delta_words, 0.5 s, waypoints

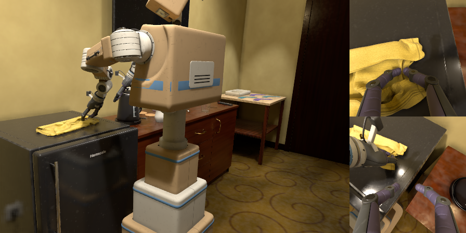R -315 256 1514, -53 85 0, 1 0 100, 33, tips 0 -25 146, 0 24 146. L -456 367 1443, -46 84 29, 54 0 84, 1, tips 0 -2 143, 0 -20 144. Base. Camera 1232, 1 22 98, 100 -5 0

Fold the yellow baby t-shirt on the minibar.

R up 1 near 1 ccw 1 close 1t500500500i500500500 L left 4 up 29 near 10 tipaway 5 tipright 3 close 1t500490495i500516495 B500500500
